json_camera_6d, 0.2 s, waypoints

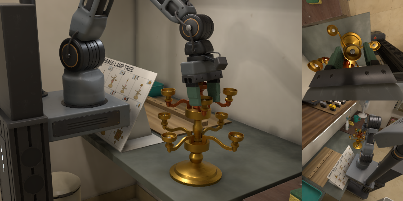R 142 -3 984, 13 98 12, -85 17 -50, 54. Base. Camera 533, 1 -96 -28
{"arm": {"position": [0.142, -0.003, 0.984], "rotation": [0.517, 0.039, -0.855, -0.847, 0.170, -0.504], "gripper": 0.054}, "base": [0.000, 0.000, 0.000]}

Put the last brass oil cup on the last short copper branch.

{"arm": {"position": [0.138, -0.024, 0.982], "rotation": [0.517, 0.038, -0.855, -0.846, 0.170, -0.504], "gripper": 0.054}, "base": [0.000, 0.000, 0.000]}
